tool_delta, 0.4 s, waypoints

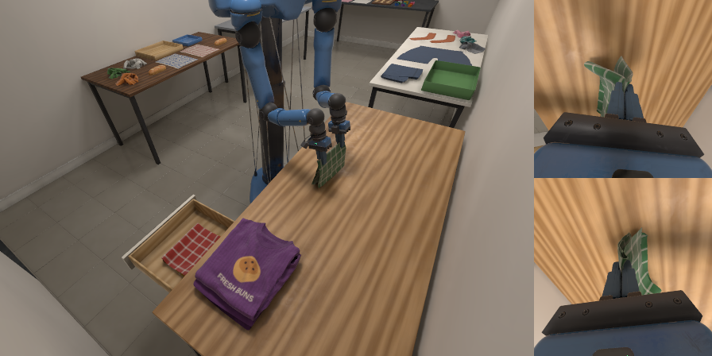R 232 830 990, 21 96 -17, -72 27 64, 7. L 343 831 1121, 19 97 -18, 73 -26 -63, 6. Base. Camera 1798, -3 68 73, 100 4 0

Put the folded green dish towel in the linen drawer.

R489520484507504518501 L510511492493493519499 B500500500
